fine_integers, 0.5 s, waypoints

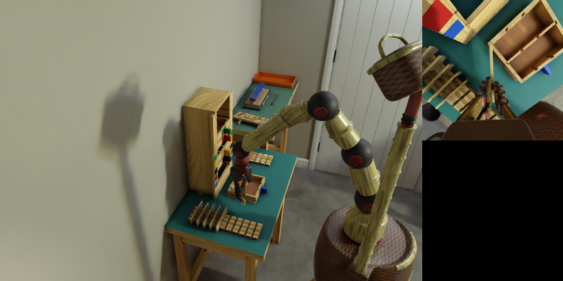R 568 140 78, -1 0 -100, -38 -92 0, 5. Base. Camera -131 1192 1268, 53 -64 -56, -78 -62 -3
56766,14009,7839,30806,-6134,-100,489,0,0,0

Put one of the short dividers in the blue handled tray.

58095,5478,7587,31325,1624,-95,0,-15,15,0
